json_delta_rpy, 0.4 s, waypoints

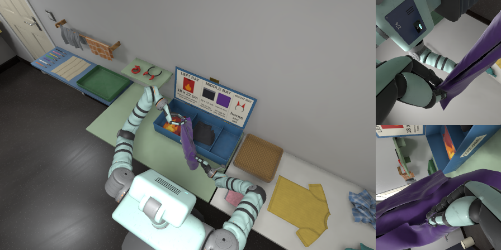R 412 65 259, -14 76 63, 45 62 -64, 0, tips 12 37 105, 18 40 105, 3 37 105. L 422 149 577, 46 -85 -25, 89 41 21, 0, tips 11 -39 102, 18 -44 105, 2 -43 104. Base. Camera -64 -151 1385, 48 28 -83, 51 -86 1

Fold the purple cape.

{"right": {"position": {"x": -0.7, "y": 5.0, "z": 0.2}, "rotation": {"roll": -0.2, "pitch": -0.1, "yaw": 0.0}, "thumb": {"thumb_x": 5.5, "thumb_y": 34.0, "thumb_z": -19.0}, "index": {"index_x": -3.8, "index_y": -21.7, "index_z": -12.6}, "middle": {"middle_x": 1.2, "middle_y": -10.0, "middle_z": -6.4}}, "left": {"position": {"x": -1.0, "y": 6.4, "z": -0.6}, "rotation": {"roll": -0.2, "pitch": 0.0, "yaw": 0.0}, "thumb": {"thumb_x": 6.1, "thumb_y": -24.3, "thumb_z": -13.9}, "index": {"index_x": -2.0, "index_y": 19.5, "index_z": -10.2}, "middle": {"middle_x": 1.7, "middle_y": 7.4, "middle_z": -4.2}}, "base": {"forward": -30.5, "left": 100.5, "turn_left": -0.1}}
